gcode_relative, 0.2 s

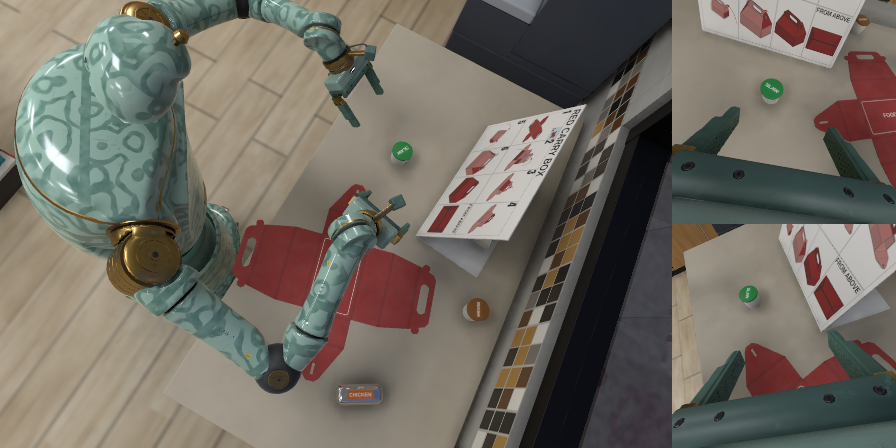R 566 -139 193, 54 45 -71, 65 -76 1, 103. L 568 140 185, 53 -45 -72, -64 -76 1, 104. Base. Camera 295 -476 1180, 15 30 -94, 98 -14 11

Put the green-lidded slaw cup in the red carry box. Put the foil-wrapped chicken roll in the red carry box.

T1 G91 G1 X-0.6 Y0.0 Z-16.1
T2 G91 G1 X-0.4 Y0.3 Z-15.9
